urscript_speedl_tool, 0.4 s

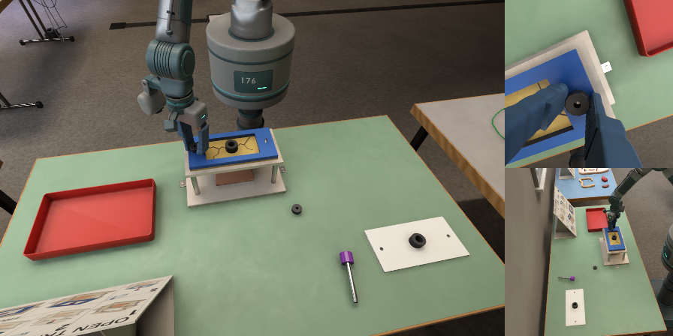R -164 538 526, 0 100 0, -88 0 48, 28. Base. Camera 695, 1 77 64, 100 -1 0

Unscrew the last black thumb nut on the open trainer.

speedl(in_tool([-0.026, -0.005, 0.000, 0.01, 0.00, 1.63]), a=5)
rq_move(147)
set_base([0.000, 0.000, 0.000])
